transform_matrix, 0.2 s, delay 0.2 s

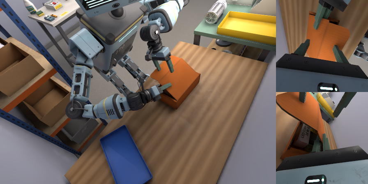R 536 -137 126, 35 92 -20, 55 -3 83, 7. L 490 -88 183, 34 -3 -94, -94 4 -34, 79. Base. Camera 828 -565 776, -50 38 -78, 77 60 -20
right matrix: -0.759 0.551 0.347 0.536 0.401 -0.026 0.916 -0.137 0.514 0.834 -0.201 0.126; gripper: 0.007
left matrix: -0.053 -0.938 0.343 0.490 -0.999 0.045 -0.031 -0.088 0.014 -0.344 -0.939 0.183; gripper: 0.079
base: 0.000 0.000 0.000

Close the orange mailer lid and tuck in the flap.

right matrix: -0.748 0.563 0.351 0.538 0.400 -0.039 0.916 -0.137 0.529 0.825 -0.196 0.127; gripper: 0.000
left matrix: -0.060 -0.939 0.338 0.508 -0.998 0.049 -0.043 -0.089 0.023 -0.340 -0.940 0.133; gripper: 0.062
